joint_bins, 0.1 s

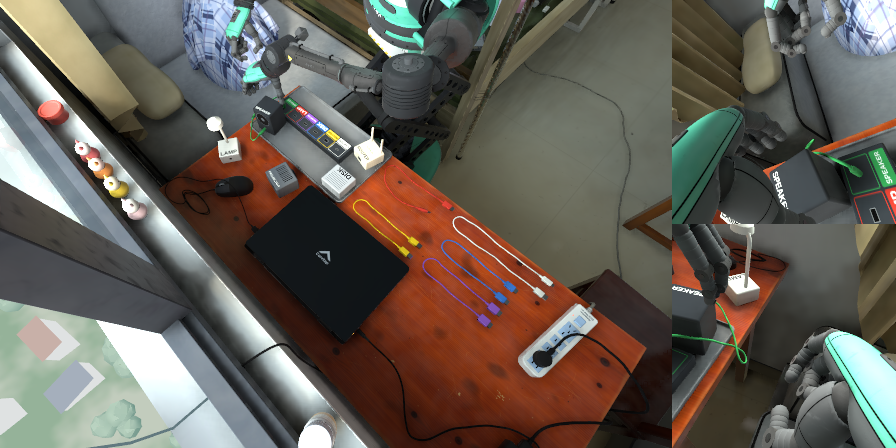R joints 31 82 -29 124 82 -46 30, 459 -221 112, -9 36 -93, 97 25 0, 14, tips 18 26 106, 17 68 107, 7 43 74, -10 41 66, -21 39 59. L joints 111 33 -106 106 89 -42 12, 485 -34 132, 2 1 -100, -46 89 0, 82, tips 15 2 125, 21 -95 126, 4 -95 125, -12 -96 122, -28 -97 106. Torso joints 210. Base. Camera 670 735 878, -18 -37 -91, -87 50 -3

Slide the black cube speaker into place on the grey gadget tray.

128 128 128 128 128 128 128 38 128 128 128 128 128 128 128 128 128 128 128 128 128 128 128 124 127 126 126 123 131 129 216 128 128 128 128 128 128 128 128 128 128 128 128 128 128 128 128 128 128 128
